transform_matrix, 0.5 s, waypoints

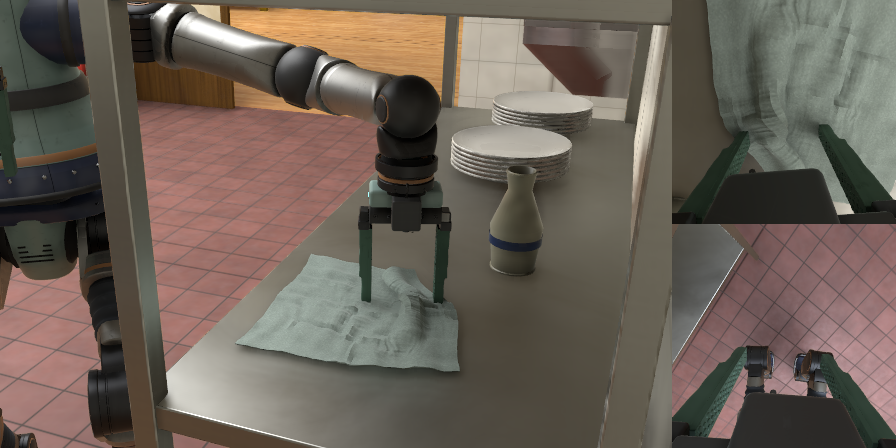R 408 43 173, 0 0 -100, 0 -100 0, 80. L 507 525 13, 0 1 -100, -25 -97 0, 74. Camera 1262 288 432, -90 19 -38, 20 98 0
right matrix: 1.000 -0.001 0.001 0.408 -0.001 -1.000 0.001 0.043 0.001 -0.001 -1.000 0.173; gripper: 0.080
left matrix: 0.969 -0.245 -0.003 0.507 -0.245 -0.969 0.005 0.525 -0.004 -0.005 -1.000 0.013; gripper: 0.074

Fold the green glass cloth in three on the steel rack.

right matrix: 1.000 -0.001 0.000 0.408 -0.001 -1.000 0.000 0.043 0.000 0.000 -1.000 0.173
left matrix: 0.969 -0.248 -0.006 0.507 -0.248 -0.969 0.007 0.529 -0.007 -0.005 -1.000 0.008; gripper: 0.080
